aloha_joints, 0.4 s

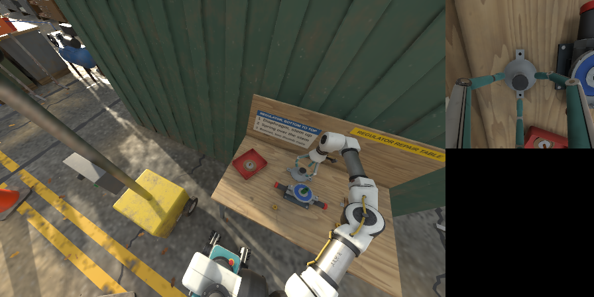R joints 109 28 -117 42 -67 86 46, 741 -263 86, 0 0 -100, -81 58 0, 77, tips 0 -45 200, 39 22 200, -39 22 200. Torso joints 289. Base. Camera 121 23 943, 52 25 -82, 42 -91 -1
[1.906, 0.491, -2.034, 0.731, -1.174, 1.507, 0.797, 0.44, 0.000, -0.045, 0.200, 0.039, 0.022, 0.200, -0.039, 0.022, 0.200, 0.289, 0.000, 0.000, 0.000]

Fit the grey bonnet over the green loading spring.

[1.877, 0.496, -2.033, 0.739, -1.180, 1.476, 0.800, 0.28, 0.000, -0.030, 0.200, 0.026, 0.015, 0.200, -0.026, 0.015, 0.200, 0.289, 0.000, 0.000, 0.000]
